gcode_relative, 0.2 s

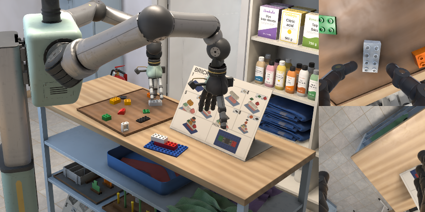R 550 -301 1143, 0 0 -100, 0 100 0, 126, tips 0 -75 145, 23 74 147, 0 74 147, -23 74 147. L 552 461 934, 0 0 -100, 14 99 0, 42, tips 0 30 145, 23 -103 129, 0 -29 146, -23 -102 129. Base. Camera -65 -1720 1835, 26 88 -39, 96 -28 1

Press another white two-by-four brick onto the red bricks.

T2 G91 G1 X-0.9 Y-0.7 Z-14.9 A0.0 B0.0 C0.0 S42.7
